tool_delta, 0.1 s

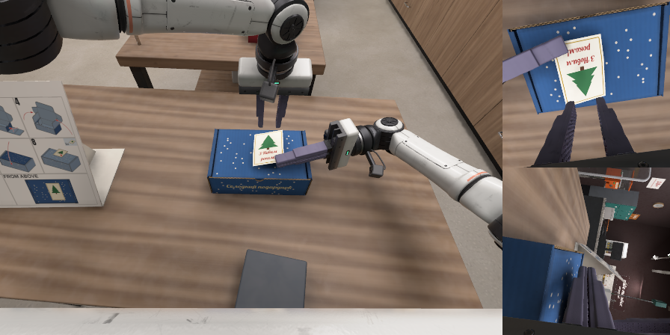R 69 443 331, -97 13 -21, -13 -99 -3, 0. L 44 397 414, 1 98 20, -100 0 4, 30. Base. Head 0 55. Camera 551, 0 82 57, 100 0 0

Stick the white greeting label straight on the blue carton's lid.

R500497500500500500501 L502500507 B500500500
